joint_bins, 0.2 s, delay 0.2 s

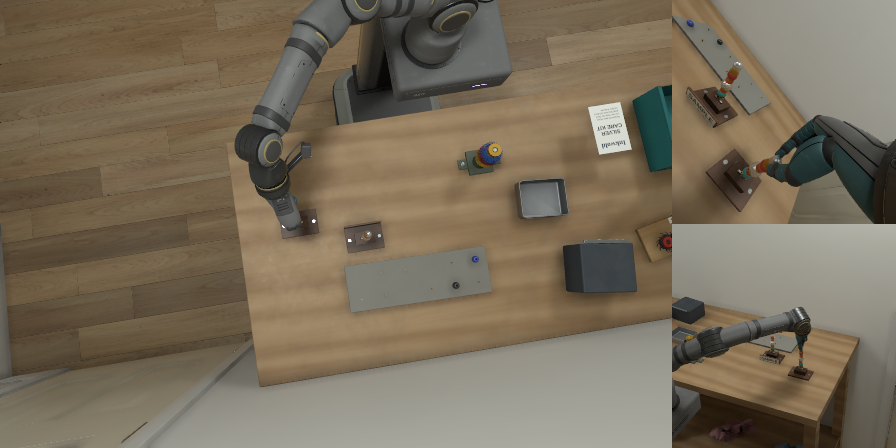R joints 85 56 62 60 -20 60 -49, 456 -395 133, 0 0 -100, 99 12 0, 4, tips 13 27 105, 13 49 106, 5 38 54. Torso joints 525. Base. Camera 579 -324 1011, -11 2 -99, 16 99 0

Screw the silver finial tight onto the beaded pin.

128 128 128 128 128 128 128 18 121 131 128 134 125 128 128 128 129 128 128 128 128
